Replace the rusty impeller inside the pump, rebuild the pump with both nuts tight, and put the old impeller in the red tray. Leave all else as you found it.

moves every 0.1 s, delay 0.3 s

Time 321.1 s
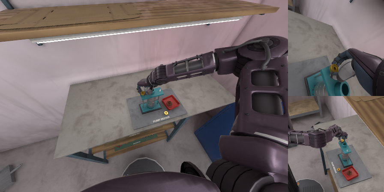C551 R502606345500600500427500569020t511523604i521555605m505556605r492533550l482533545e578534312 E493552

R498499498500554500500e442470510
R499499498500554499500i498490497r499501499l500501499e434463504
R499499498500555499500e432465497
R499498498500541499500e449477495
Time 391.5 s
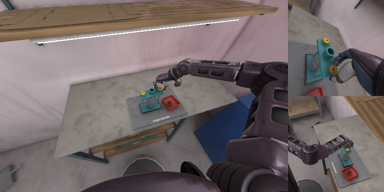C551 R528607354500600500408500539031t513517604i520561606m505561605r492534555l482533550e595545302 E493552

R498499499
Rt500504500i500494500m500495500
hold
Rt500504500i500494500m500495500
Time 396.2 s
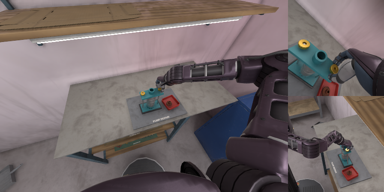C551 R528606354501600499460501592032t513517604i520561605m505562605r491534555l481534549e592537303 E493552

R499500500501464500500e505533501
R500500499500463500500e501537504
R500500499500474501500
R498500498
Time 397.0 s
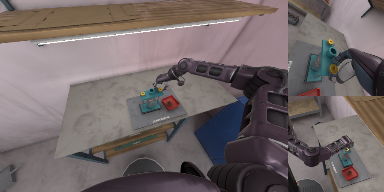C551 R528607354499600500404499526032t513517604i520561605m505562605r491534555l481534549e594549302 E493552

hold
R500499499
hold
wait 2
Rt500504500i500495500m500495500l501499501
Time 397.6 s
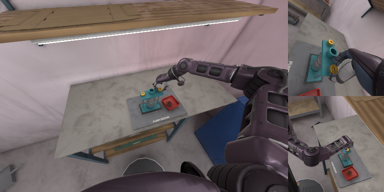C551 R528607354500600500404500527032t513517604i520561605m505562605r491534555l481534549e595549302 E493552

hold
Rt500504500i500495500m500495500
Rt500503500i500495500m500495500
R499500499500501500500t500499500i500495500m500495500
Rt500501500i500499500m500499500
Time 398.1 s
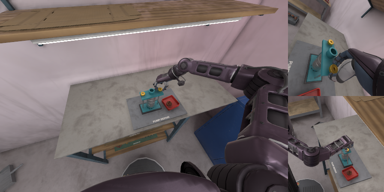C551 R528607354500600500404500527025t513520604i520557605m505558605r492534555l482533550e595549302 E493552

Rt501508498i500498499m500497498r500500499l500500499
R500500499500503500500t501515496i499496498m500495497r500500497l500500498
R499500499500516499500t501515496i499494498m500494497l501500498e503487496
R499500499500530499500i499493498m499493498l501500498
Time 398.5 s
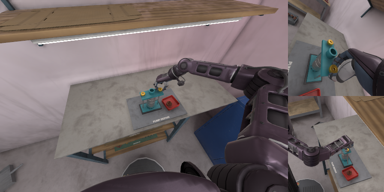C551 R528607354499600500404500527023t513520604i520554606m505556606r492534555l482533550e595549302 E493552

R499499499500537499500r500500498l501500498
R499499499500538500500r500500498e500482498
R499500499500537500500t502513497r500500498l500500498
R499500499500538500500
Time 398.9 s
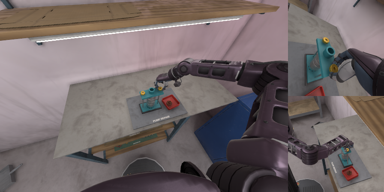C551 R529606354500600500415501553020t512522604i520554605m505556605r492534553l483533548e596543301 E493552

R499499499500545500500t503513497m500492497r500500498l500500498
R499499499500551500500e483503515
R499499499501554500500
R498500499500554500500i498492498r500501498l500501499e461488525
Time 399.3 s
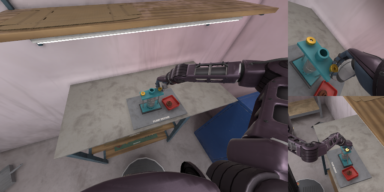C551 R528607354500600499455501590020t512523604i520555605m504556605r492534551l482533546e595540301 E493552

R498500498500555500500e448472526
R499499499500555499500e441464522
R499499498500554498500e438466516
R499499498499555499500e438472511
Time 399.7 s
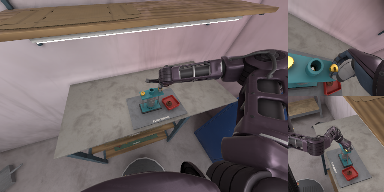C551 R528607354499600499530501595020t512523604i520555605m504555605r492534548l482533544e584539309 E493552

R499499498499555499500e442479506
R499499498500548500500e451487503
R498499498500528500500
R498498498500510500500
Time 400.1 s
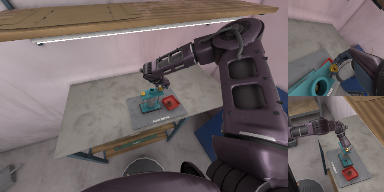C551 R529607354500600500588501547020t513523604i520555605m504555605r492534548l482534544e560526316 E493552

hold
hold
Rt500508498i499495498m500495498r500501500
R499499498t500502500i500499500m500499500r500501500
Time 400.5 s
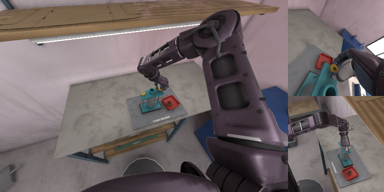C551 R529606354500600500599500513020t513523604i520555605m504555605r492534548l482534544e547523317 E493552

R499499498500499500500t500498500i500501500m500501500r500499500
R499499498500495500500t500496500i500503500m500503500r500499500e499496499
R499499499500478500500t500496500i500504500m500504500e502487495
R499499499500459500500
R500500498500448500500i500503500m500502500r500500501l500500501e530489491
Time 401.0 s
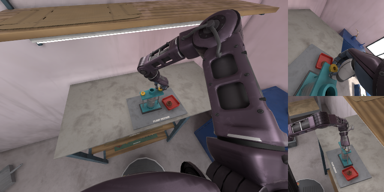C551 R529606354500600500599500515023t513521604i520557606m504557606r492534548l482534544e548523317 E493552

R500500498500446501500r500500503e550505493
R499500499500446501500m501501500r500499503l500499504e565522492
R499499499500446501500r500500505l500499503e571533487
R499500499501446501500e567539481
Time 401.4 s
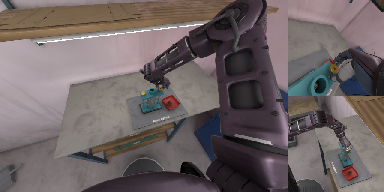C551 R529606354500600499574500567030t513518604i520561606m504560606r492534549l482534544e554517315 E493552

R499499499501447501500l500500501e560540476
R500499500501447500500r500500502l500500502e546530476
R501499500501449500500e531519480
R500500500500455501500l501500502
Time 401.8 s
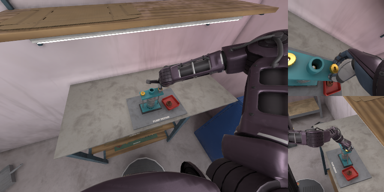C551 R528607354500600499505501600031t513518604i520561606m505561606r492534554l482533547e580529309 E493552

R499500500500462501500
R499499501500466501500e502500498
R499499501500466500500e504515499
R499500500501465500500e506532500
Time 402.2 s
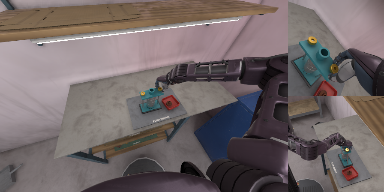C551 R528607354500600499440501580031t513518604i520561606m505561606r492534555l482533550e594537302 E493552

R500500499500464500500
R500500498500474501500e498522504
R498499498500487501500
R498499498
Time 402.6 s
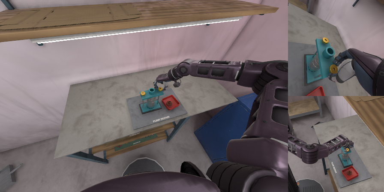C551 R528607354500600500410500543031t513518604i520561606m505561606r492534555l483533550e595543302 E493552

hold
hold
hold
Rt500505500i500494500m500494500
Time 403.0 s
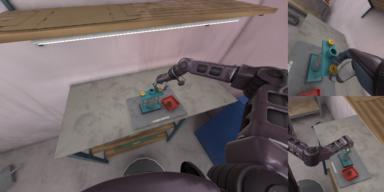C551 R528607354499600499404500526031t513518604i520561606m505561606r492534555l483533550e595549303 E493552

hold
R499500499501501500500t500505500i500494500m500494500
Rt499500500i500494500m500494500
Ri500494500m500499500
R499500499500503499500t500506499i500497499m500497498
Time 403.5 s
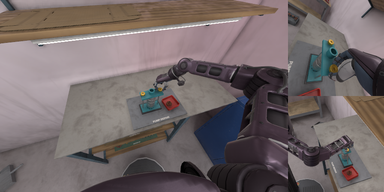C551 R528607354500600499404500526023t513521605i520556606m505557606r492534555l483533550e594549303 E493552

R500500499500516499500t501513497i499496498m499495497r500500498l500500498e503488496
R500500499500530499500t502518495i499494497m499492497
R500499499500537500500r500500497
R499499499500537500500t502515496m500492497l501500498
